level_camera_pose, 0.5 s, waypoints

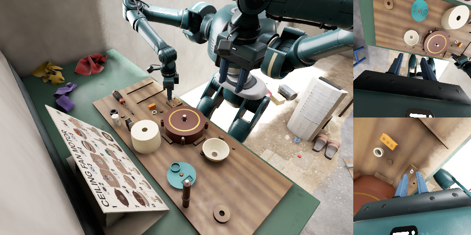R -40 596 746, 0 100 0, 1 0 100, 22. L 143 310 438, -1 100 1, -64 -2 77, 46. Base. Camera 1485, -1 71 71, 100 1 0
R490649436500600500501500600022 L536577360499600501436498577046 B500500500

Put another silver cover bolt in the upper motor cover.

R490655436500600499501501600022
